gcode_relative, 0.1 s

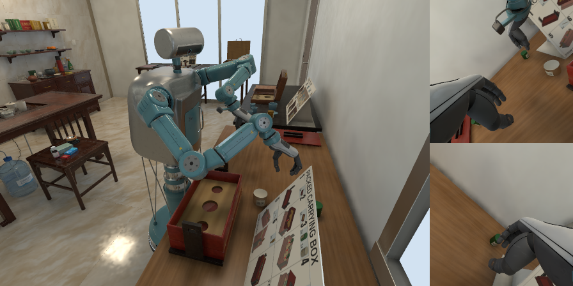R 600 -224 164, 1 0 -100, 100 -4 1, 37, tips 15 21 124, 21 73 125, 4 73 125. L 414 -36 202, 0 0 -100, -100 2 0, 32, tips 15 -24 124, 21 -70 125, 4 -71 126. Base. Camera 543 -976 664, -25 85 -47, 96 27 -3

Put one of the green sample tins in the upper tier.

T1 G91 G1 X17.7 Y-6.2 Z-9.9 A-0.2 B-1.4 C-1.8 S64.4
T1 M100 (thumb) 0.0 -5.8 0.0
T1 M100 (index) 0.0 5.5 0.1
T1 M100 (middle) 0.0 5.7 0.0
T2 G91 G1 X0.0 Y0.0 Z0.0 A0.0 B0.0 C0.0 S32.0
